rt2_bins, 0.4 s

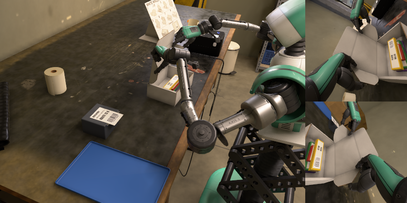R 578 -154 200, 57 6 -82, 43 83 36, 36, tips 15 10 124, 14 79 125, 6 43 74, -10 41 66, -22 39 60. L 576 97 198, 57 -4 -82, -44 83 -35, 37, tips 16 -10 125, 15 -79 125, 6 -43 74, -10 -40 66, -21 -39 60. Base. Camera 117 1040 748, 36 -73 -59, -88 -48 5

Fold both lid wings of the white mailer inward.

0 122 135 124 124 131 144 162 128 125 127 128 124 128 128 128 128 128 128 128 128 128 128 121 122 125 131 132 110 166 128 128 128 128 132 128 128 128 128 128 128 128 128 128 128 128 128 128
